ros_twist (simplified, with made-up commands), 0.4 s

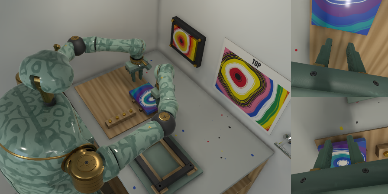R 566 0 94, -2 0 -100, -100 0 2, 30. L 575 227 93, -1 0 -100, -100 7 1, 30. Base. Camera -23 -673 1118, 40 55 -74, 81 -59 0

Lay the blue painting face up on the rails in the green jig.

right_twist: {linear: {x: 0.002, y: 0.008, z: -0.004}, angular: {x: 0.01, y: -0.01, z: -0.07}}
right_gripper: {position: 0.030}
left_twist: {linear: {x: 0.007, y: 0.010, z: 0.001}, angular: {x: 0.00, y: 0.00, z: 0.03}}
left_gripper: {position: 0.030}
cmd_vel: {linear: {x: 0.000, y: 0.000}, angular: {z: 0.000}}
